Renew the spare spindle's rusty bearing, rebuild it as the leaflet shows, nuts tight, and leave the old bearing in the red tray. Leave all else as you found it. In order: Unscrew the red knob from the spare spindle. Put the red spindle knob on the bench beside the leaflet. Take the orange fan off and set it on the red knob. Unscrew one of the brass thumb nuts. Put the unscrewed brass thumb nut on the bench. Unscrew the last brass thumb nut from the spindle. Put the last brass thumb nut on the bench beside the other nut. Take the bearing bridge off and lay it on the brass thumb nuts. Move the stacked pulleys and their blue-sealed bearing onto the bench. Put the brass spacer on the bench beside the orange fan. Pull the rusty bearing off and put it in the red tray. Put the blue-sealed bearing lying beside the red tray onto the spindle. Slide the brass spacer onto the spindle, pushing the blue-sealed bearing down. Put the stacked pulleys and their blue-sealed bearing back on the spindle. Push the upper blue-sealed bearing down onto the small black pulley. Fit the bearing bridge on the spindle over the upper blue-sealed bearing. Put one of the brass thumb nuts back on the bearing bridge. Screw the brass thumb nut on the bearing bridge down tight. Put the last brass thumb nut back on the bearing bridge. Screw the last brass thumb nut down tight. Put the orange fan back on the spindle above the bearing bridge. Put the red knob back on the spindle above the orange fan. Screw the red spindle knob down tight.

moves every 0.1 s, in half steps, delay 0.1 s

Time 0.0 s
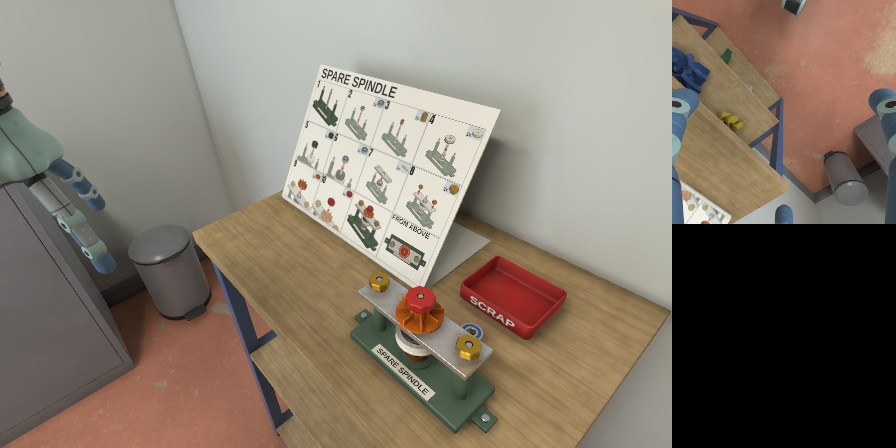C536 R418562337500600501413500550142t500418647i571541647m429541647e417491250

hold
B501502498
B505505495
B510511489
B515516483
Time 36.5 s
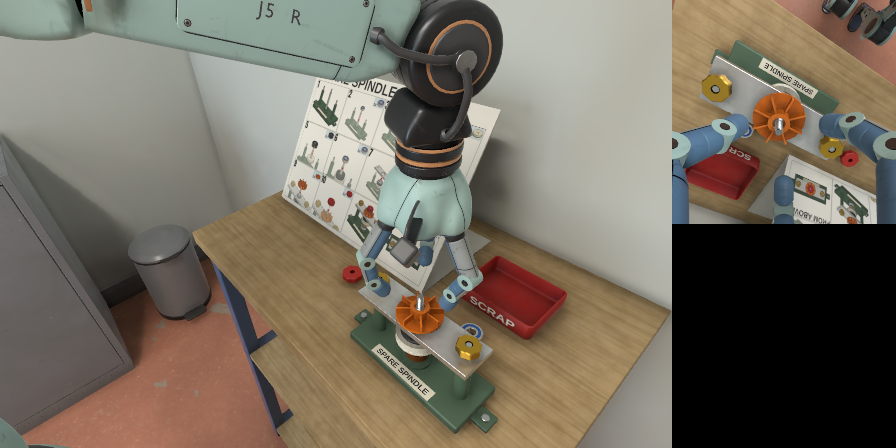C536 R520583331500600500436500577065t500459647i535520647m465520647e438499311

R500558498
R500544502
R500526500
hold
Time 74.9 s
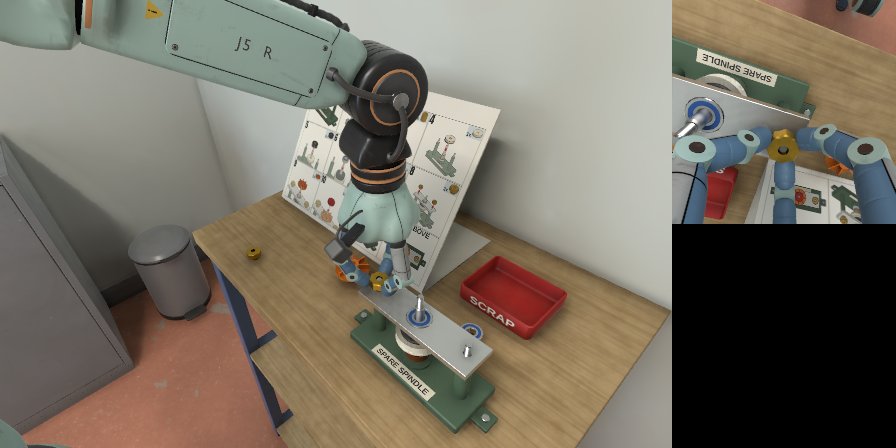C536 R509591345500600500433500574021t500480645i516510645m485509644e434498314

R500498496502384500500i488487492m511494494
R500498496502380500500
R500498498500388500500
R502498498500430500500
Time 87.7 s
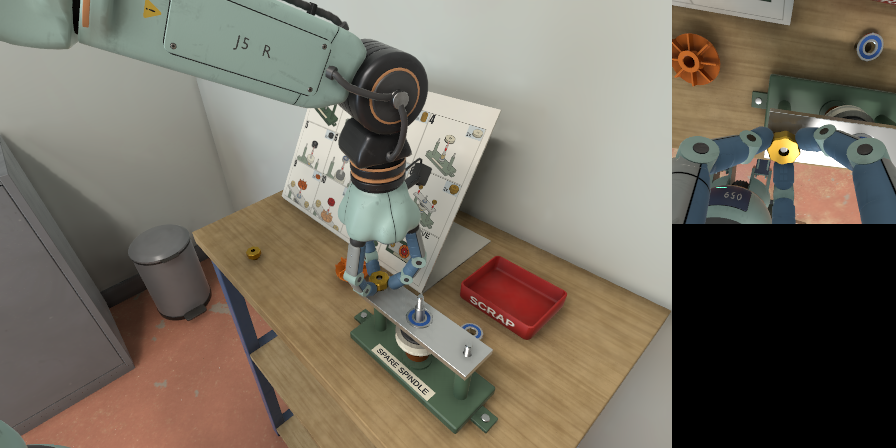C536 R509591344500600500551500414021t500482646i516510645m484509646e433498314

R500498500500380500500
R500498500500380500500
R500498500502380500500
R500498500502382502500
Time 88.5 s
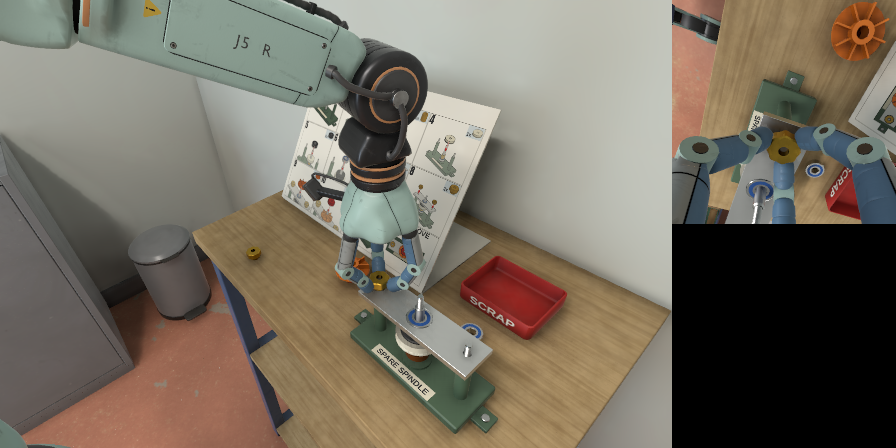C536 R509591344500600500574500567021t500481646i516510645m484509646e433498314

R498498500502380500500
R500498500500380500500
R500498500500378500500
R500498500500382500500
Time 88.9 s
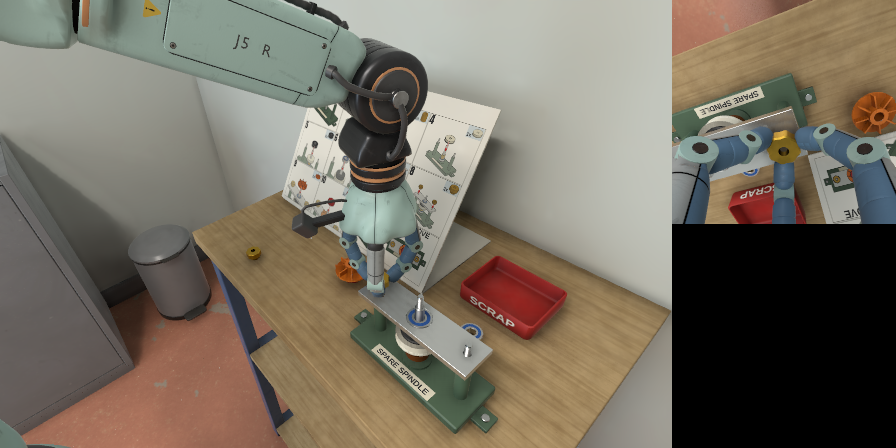C536 R509591344500600500494500600021t500481646i516509645m484509646e434498314

R500498498502382500500
R500498500502382500500
R500498500500380500500
R500498500500382500500
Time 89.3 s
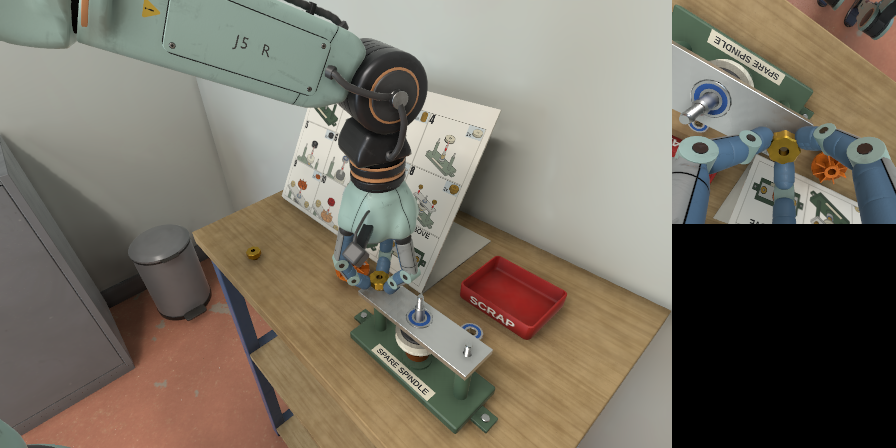C536 R509591344500600500419500559021t500481646i516510645m484509646e433498314

R500498500502380502500
R500498498502390500500
R500498500500432500500
R500498500500474500500i488488492m513491492
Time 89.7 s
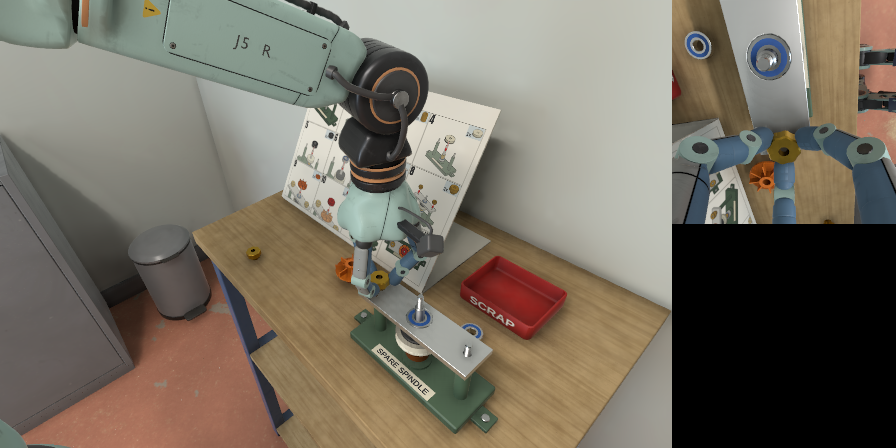C536 R509591344500600500401500489021t500481646i516509645m484509646e433498314

hold
hold
R500498500500508500500t500509496i491491494m510493494
R500498500500522500500t500503499i497497499m503498499
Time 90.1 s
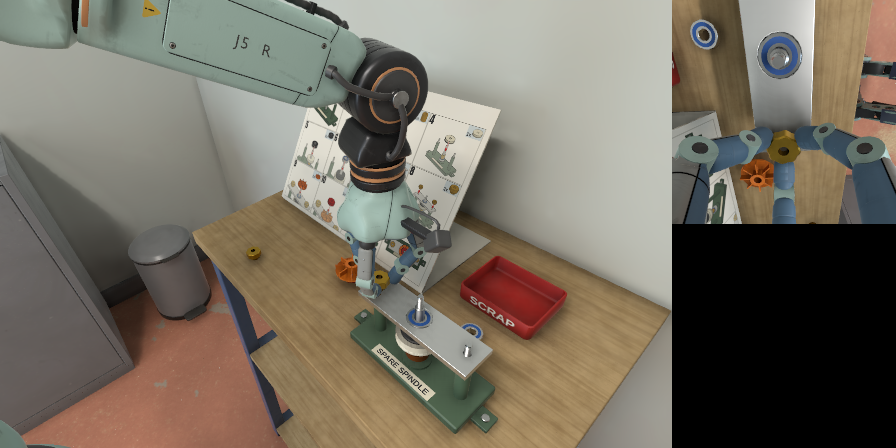C536 R509591344500600500401500489021t500481646i517509645m484509645e433498314

R502498500498560500500t500499500i501501500m499500500
R502498498498596500500t500497500i502502500m497501500
R500498498498614500500t500495500i503503500m496502500
R500500500498614500500
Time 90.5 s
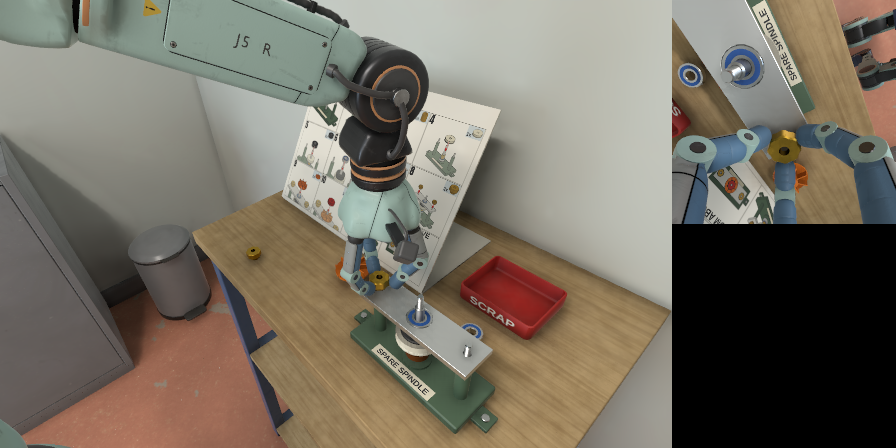C536 R509590344500600500413500549027t500478646i519510646m482511646e433498314

R500500502498616500500m497501500
R500500500500616500500t500498500i502501500
R500500500500616500500i502501500m498501500
R500500500498614500500
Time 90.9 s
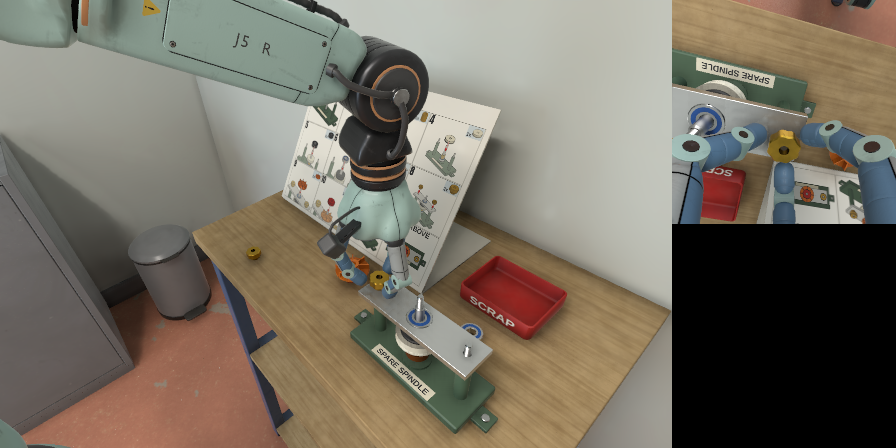C536 R509590344500600501479499598033t500475646i521512646m479512646e433498314

R500500500498618500500t500499500
R500500500498618500500m499501500
R500500500498614500500
R500500500500614500500
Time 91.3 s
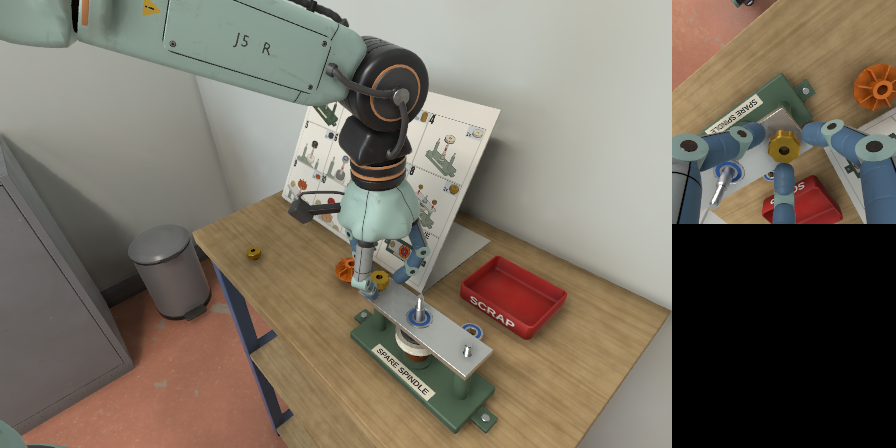C536 R509590344500600500561500579036t500474646i522513646m478513646e433498314

R500500500500618500500
R500500500498616500500
R500500500498616500500
R500500500498608500500
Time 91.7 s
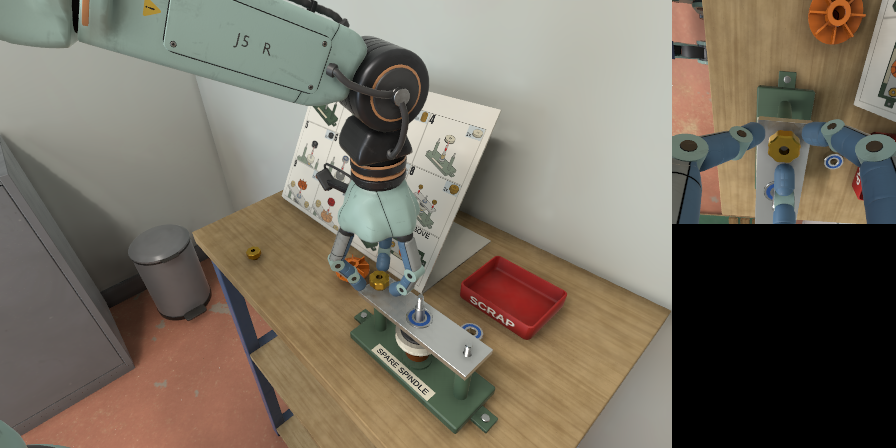C536 R509590344500600500600500505036t500474646i522513646m477514646e434498314

R500500500500568500500
R500500500500524500500
hold
R500500500500500500500
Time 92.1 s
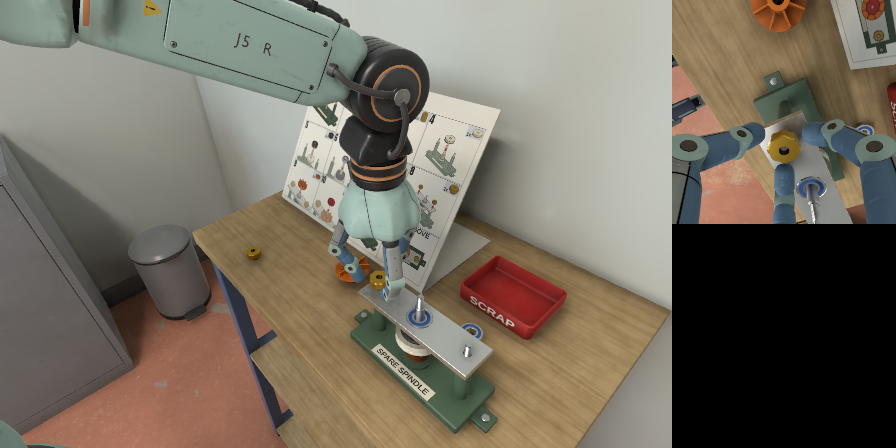C536 R509590344500600500597500474036t500474646i522513646m477514646e434498314

Rt500505500i496498500m504497500
R500500500500492498500t500511500i491495500m509494500
R500500500500478498500t500511500i491495500
R500500500500442500500t500505500i496498500m504497500
R500500500502406500500t500502498i497498497m504498497
